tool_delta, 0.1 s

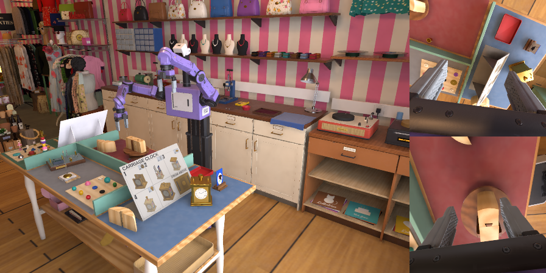R -644 718 2170, 0 100 -1, 56 1 83, 70. L -239 367 1832, 0 100 0, 86 0 -51, 94. Base. Camera 934, -1 35 94, 100 2 0

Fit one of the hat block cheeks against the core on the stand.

R575481524499500486504 L499499500500500500500 B500500500
